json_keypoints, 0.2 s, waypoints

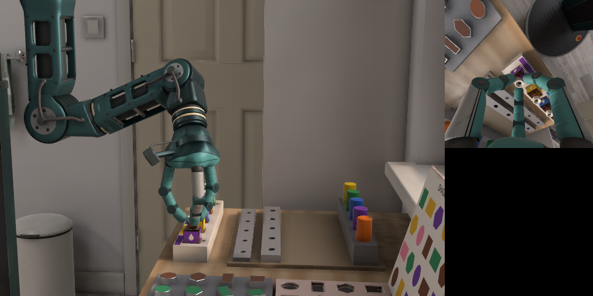R 339 -101 78, 0 0 -100, -33 94 0, 19, tips 0 -17 151, 15 9 152, -16 9 152. Base. Camera 471 -1232 422, -7 98 -19, 100 7 0
{"arm": {"points": [339.5, -100.9, 198.3, 345.8, -118.9, 78.2, 332.7, -82.3, 78.3], "thumb": [0.0, -16.9, 151.4], "index": [15.5, 8.9, 151.7], "middle": [-16.0, 9.2, 151.7]}, "base": [0.0, 0.0, 0.000]}

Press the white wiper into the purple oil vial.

{"arm": {"points": [339.6, -100.8, 198.3, 346.3, -120.4, 78.3, 332.2, -80.7, 78.4], "thumb": [0.0, -18.9, 152.4], "index": [16.8, 10.1, 152.0], "middle": [-16.1, 9.2, 151.6]}, "base": [-0.1, 0.0, 0.001]}
